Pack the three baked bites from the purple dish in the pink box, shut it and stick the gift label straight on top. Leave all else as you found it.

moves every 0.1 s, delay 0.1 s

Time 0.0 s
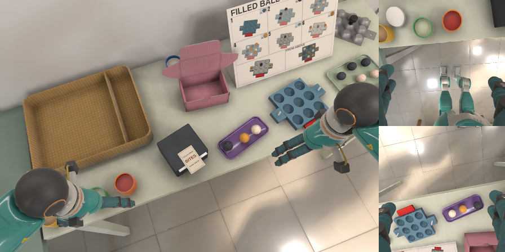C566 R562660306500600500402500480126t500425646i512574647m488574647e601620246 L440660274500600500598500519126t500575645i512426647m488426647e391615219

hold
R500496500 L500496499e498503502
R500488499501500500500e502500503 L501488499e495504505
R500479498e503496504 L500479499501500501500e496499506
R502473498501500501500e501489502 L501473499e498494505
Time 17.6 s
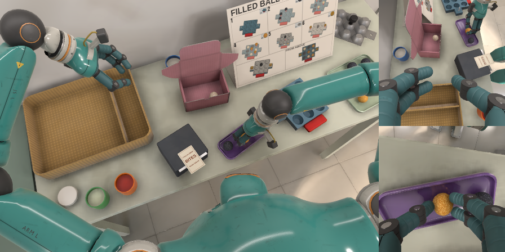C566 R536712336482598502415486450021t500481646i512518647m488520647e619637341 L454641353556582513522500403025t500522645i512480646m488480646e398624281

Ri500498500
R500494500
R500487500
R498478503e498484499
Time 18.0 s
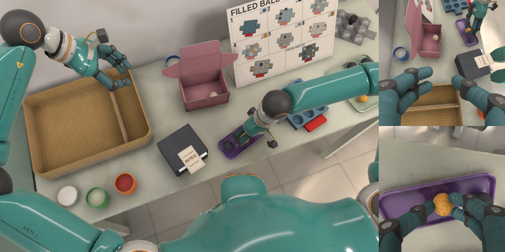C566 R536712336482598502415486450019t500482645i512517646m488520646e619637341 L454642353556582513522500403025t500522645i512480646m488480646e398624281

R494472507500500499500
R485473518500498497500
R475478529499497496500
R467482539499497496500m500499500
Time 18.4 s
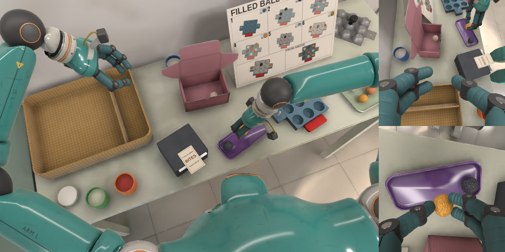C566 R533701340484599502415488449019t500482645i512517647m488520646e615630342 L454641353556582513522500403025t500522645i512480646m488480646e398624281

R463485544500496495500
R463487546501495495500
R464488546501496495500
R465489546500497495500
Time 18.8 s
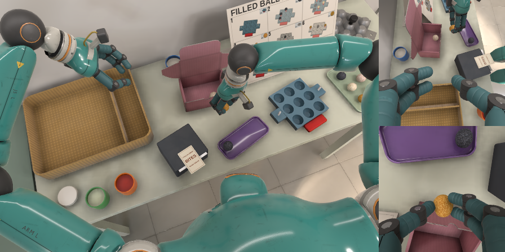C566 R518694359492600500418493444018t500482645i512517647m488519646e596628347 L454642353555582513522500403025t500522645i512480646m488480646e398624281

R468491543500497496500
R477494533501497497500
R486497521501498498500
R494499511
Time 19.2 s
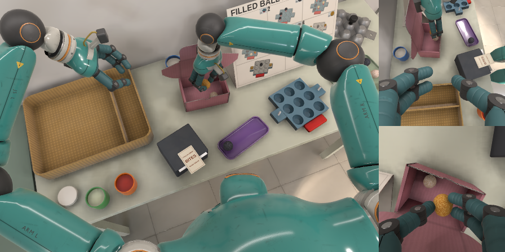C566 R504690376498600499420498440018t500482645i512517647m488519646e574628348 L454642353556582513522500403025t500522645i512480646m488480646e398624281

hold
hold
hold
R500504500
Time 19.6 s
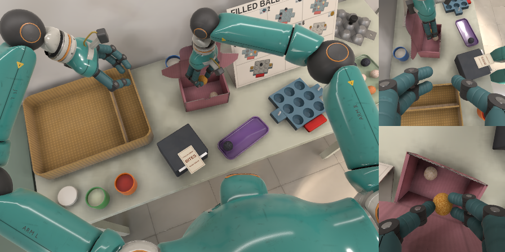C566 R502689379499600499421499439018t500482645i512517647m488519646e570629347 L454641353556582513522500403025t500522645i512480646m488480646e398624281

R499509500
R499515500
R499521501501500501500
R499524500
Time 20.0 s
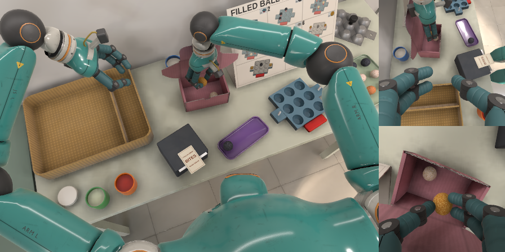C566 R502693379499600500421499439018t500482645i512517647m488519646e570631347 L454642353556582513522500403025t500522645i512480646m488480646e398624281

R499525500
R500524500
R500522500
R500519500
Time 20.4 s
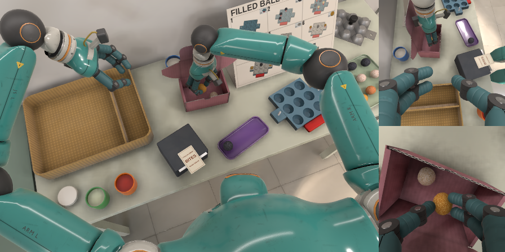C566 R502704379498600500421499439018t500482645i512517647m488519646e570636348 L454642353556582513522500403025t500522645i512480646m488480646e398624281

R500515500
R500511500t500499500i500501500m500501500
R500507500t500495500i500505500m500503500
R500504500t500493500i500508500m500505500
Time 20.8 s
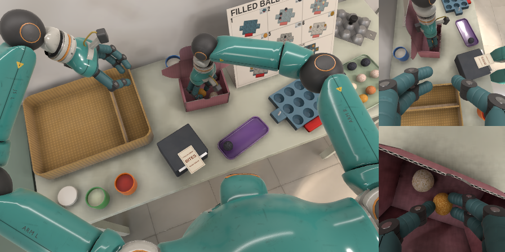C566 R502711379498600500421498439019t500482645i512517647m488519646e570640348 L454641353556582513522500403025t500522645i512480646m488480646e398624281

R500502500t500494500
hold
hold
hold
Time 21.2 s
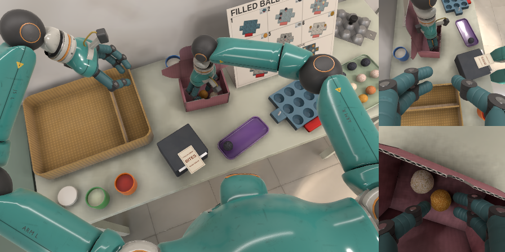C566 R502712379498600500421498439031t500475645i512524647m488524646e570641347 L454641353556582513522500403025t500522645i512480646m488480646e398624281

hold
R500496500
R500490500
R500482500
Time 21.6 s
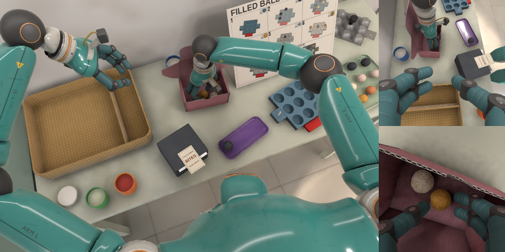C566 R502711379498600500421498439032t500475645i512525647m488524646e570640348 L454642353556582513522500403025t500522645i512480646m488480646e398624281

R500475500499500499500
R500470500
R501469498t500497500i500503500m500503500
R504474492499500501500
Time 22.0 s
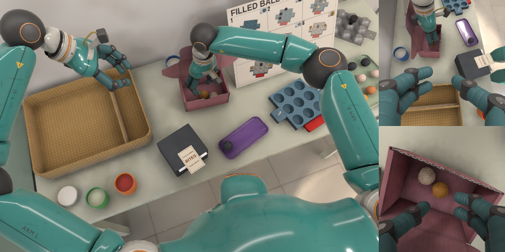C566 R502699379499600500421499439032t500475645i512525647m488524646e570635347 L454641353556582513522500403025t500522645i512480646m488480646e398624281

R507480484498501502500t500497500
R513488472498502504500
R517496461497503506500e541493501
R521501454496503507500
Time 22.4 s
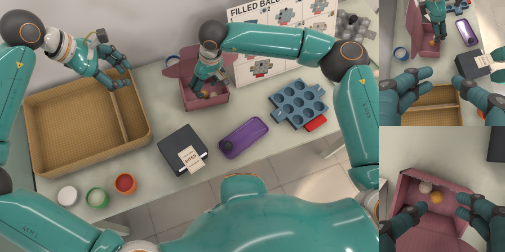C566 R506692370494600498420494441038t500472645i512527647m488527646e578630348 L454642353556582513522500403025t500522645i512480646m488480646e398624281

R522503451495504507500
R522505450495504507500
R521505450495504507500
R520504453495503506500
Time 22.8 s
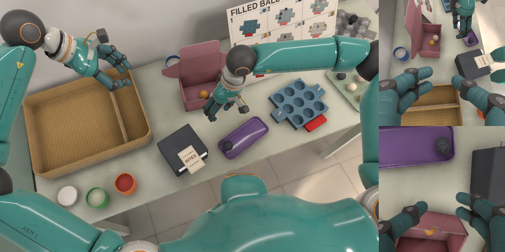C566 R515693348483598493418481446039t500471645i512527647m488527646e598629347 L454642353556582513522500403025t500522645i512480646m488480646e398624281

R518504458496503505500
R513503469497502504500
R508502480497501503500
R504501491
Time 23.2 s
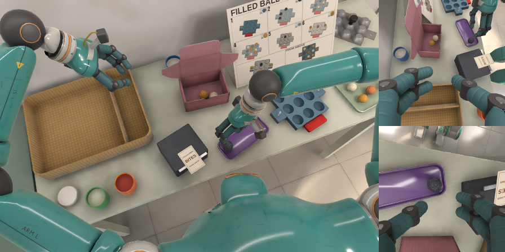C566 R522694331475596489417473450039t500471645i512527647m488527646e610631344 L454641353556582513522500403025t500522645i512480646m488480646e398624281

hold
hold
R499504500
R499509500
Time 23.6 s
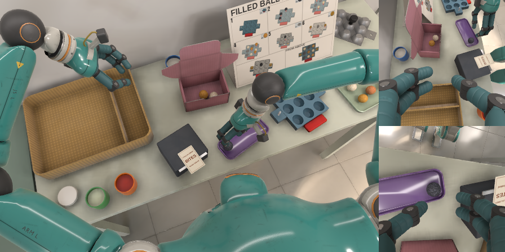C566 R523695330475596488417472451039t500471645i512527647m488527646e612631343 L454642353556582513522500403025t500522645i512480646m488480646e398624281

R500517500
R500522500
R499523500
R499522500
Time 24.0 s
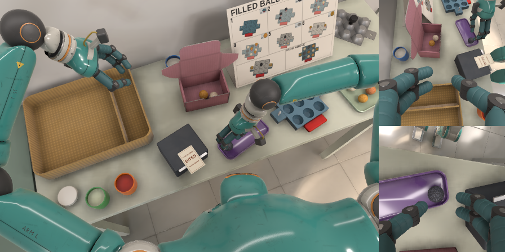C566 R522702330475596487418472451039t500471645i512527647m488527646e611635344 L454642353556582513522500403025t500522645i512480646m488480646e398624281

R500519500e499508501
R500516500t500504500i500496500m500496500e499506500
R500512500t500508500i500493500m500493500e499505500
R500508500t500502500i500498500m500499500
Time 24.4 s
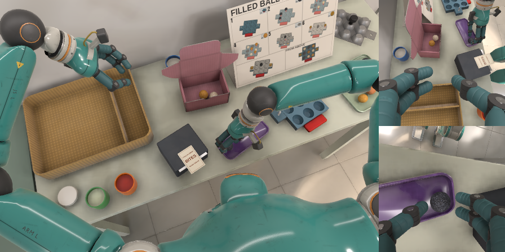C566 R522710330475596487418472451035t500473645i512526647m488525646e610640344 L454641353556582513522501403025t500522645i512480646m488480646e398624281

R501506500t500502500i500497500m500498500
Rt500505500i500495500m500496500
Rt500505500
Rt500505500i500495500m500495500
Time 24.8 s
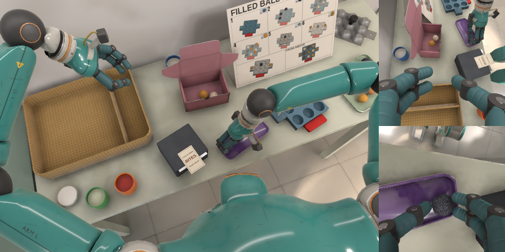C566 R523712330475596487418472451025t500479645i512521647m488521646e610641344 L454642353556582513522500403025t500522645i512480646m488480646e398624281

Rt500502500i500498500m500499500
Rt500502499i500498499m500498499
Rt500503499i500498499
R500495500
R500489500
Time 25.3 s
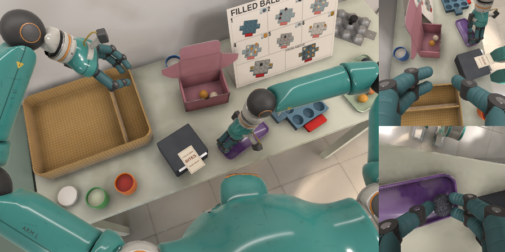C566 R523712330475596487417472451020t500481645i512518646m488519646e610641344 L454642353556582513522500403025t500522645i512480646m488480646e398624281

R499481501m500499500
R498475504501501501500t500501500
R495473514504501503500
R492475524506502504500
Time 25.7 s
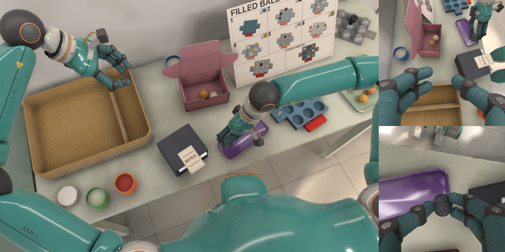C566 R522703332473596489417471451019t500482645i512518646m488519646e611637344 L454641353556582513522500403025t500522645i512480646m488480646e398624281

R488480535508503506500
R485485544509503508500
R483488548510503508500e497497501
R483490548510503507500
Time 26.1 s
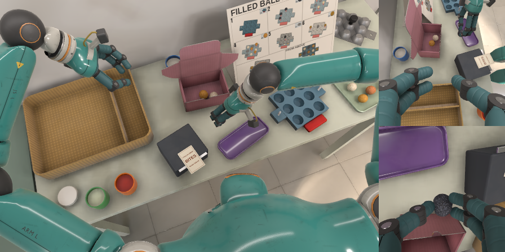C566 R516695349464593502418469451019t500481645i512517646m488519646e612633344 L454642353556582513522500403025t500522645i512480646m488480646e398624281

R482491549509503506500
R481493548507503505500
R481495545506502504500
R482496541505502504500
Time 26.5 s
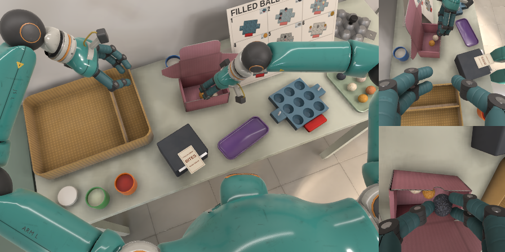C566 R507691370457589514419468451019t500482645i512517646m488519646e607634345 L454642353556582513522500403025t500522645i512480646m488480646e398624281

R487498530
R492499518502501501500
R496499508
R499500502501500501500
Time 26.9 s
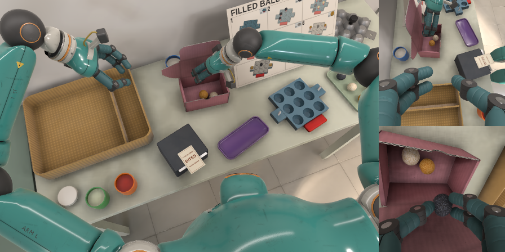C566 R502690382454587519419468451019t500482645i512517646m488519646e600636347 L454642353556582513522500403025t500522645i512480646m488480646e398624281

hold
R500500500
hold
hold
R499504500
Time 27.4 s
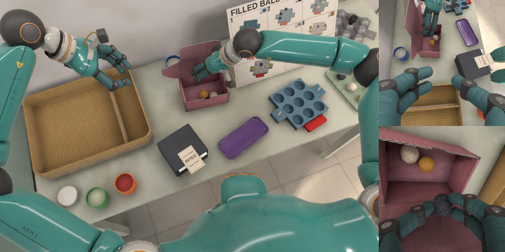C566 R502690382454586519419468450019t500482645i512517646m488519646e600636347 L454642353556582513522500403025t500522645i512480646m488480646e398624281

R498509500500501499500
R497516501501501498500
R496520501501501498500e491505502
R495523501500501498500e490507502
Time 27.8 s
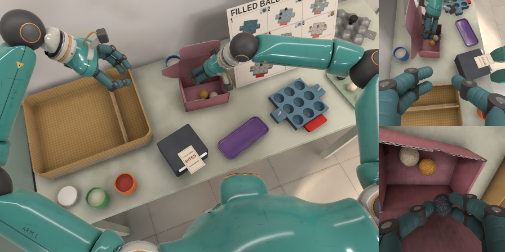C566 R501696382455587520418470451019t500482645i512517646m488519646e598638347 L454642353556582513522500403025t500522645i512480646m488480646e398624281

R494524502e490510501
R495524503e492512501
R496522503
R496519502
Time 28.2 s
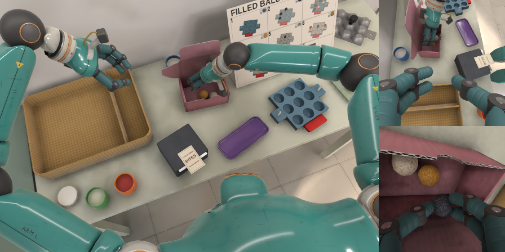C566 R499706383457588520418471452019t500482645i512517646m488519646e594642348 L454642353556582513522500403025t500522645i512480646m488480646e398624281

R496513501
R498510501t500499500i500501500m500501500
R499508501t500496500i500504500m500504500
R499505500t500493500i500507500m500506500
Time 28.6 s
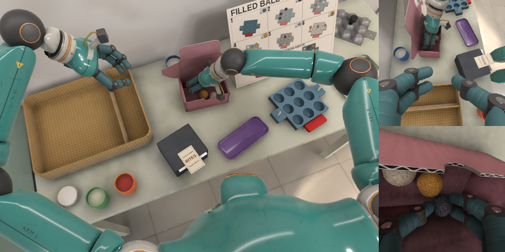C566 R497712384457588520418471452020t500481645i512518646m488519646e592646348 L454641353556582513522500403025t500522645i512480646m488480646e398624281

hold
hold
hold
hold
